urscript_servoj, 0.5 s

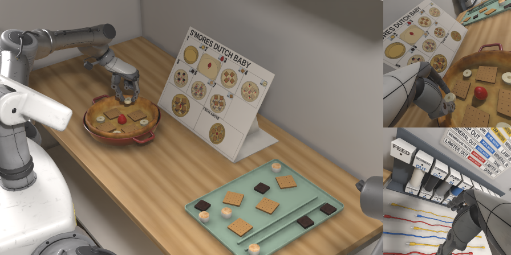R joints 63 71 -39 81 -116 79 -144, 714 -408 238, 0 0 -100, 97 -26 0, 104, tips 9 -10 133, 25 112 135, 7 113 135, -11 113 131. L joints 56 91 -73 62 142 -56 -66, 566 703 72, 0 -1 -100, -84 55 -1, 10, tips 16 -32 134, 17 -69 135, 7 -48 70, -11 -46 62. Torso joints 692. Base. Camera -81 -942 1163, 39 72 -57, 87 -48 -1
servoj([1.1066, 1.2424, -0.6755, 1.4217, -2.0162, 1.3859, -2.5214]) # right
rq_move(0) # right
set_thumb([0.009, -0.010, 0.133]) # right
set_index([0.025, 0.112, 0.135]) # right
set_middle([0.007, 0.113, 0.135]) # right
set_ring([-0.011, 0.113, 0.131]) # right
servoj([0.9695, 1.5801, -1.2779, 1.0764, 2.4756, -0.9697, -1.1569]) # left
rq_move(230) # left
set_thumb([0.016, -0.032, 0.134]) # left
set_index([0.017, -0.069, 0.135]) # left
set_middle([0.007, -0.048, 0.070]) # left
set_ring([-0.011, -0.046, 0.062]) # left
set_torso([0.692])
set_base([0.000, 0.000, 0.0000])

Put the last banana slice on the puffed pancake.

servoj([0.8990, 1.5151, -1.2484, 0.9885, 2.4924, -0.9606, -1.2284]) # left
rq_move(255) # left
set_thumb([0.015, -0.035, 0.133]) # left
set_index([0.017, -0.066, 0.134]) # left
set_base([0.000, 0.000, 0.0004])
